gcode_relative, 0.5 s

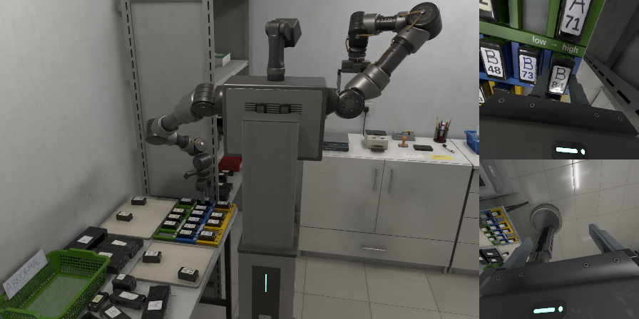R 339 -307 1389, 0 0 -100, 0 -100 0, 110. L 367 370 803, -1 0 -100, 100 -5 -1, 37. Base. Camera -1336 -99 1729, 91 15 -37, 16 -99 -1

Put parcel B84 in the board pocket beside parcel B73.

T2 G91 G1 X-0.4 Y-0.1 Z-12.4 A0.0 B0.1 C0.0 S52.3
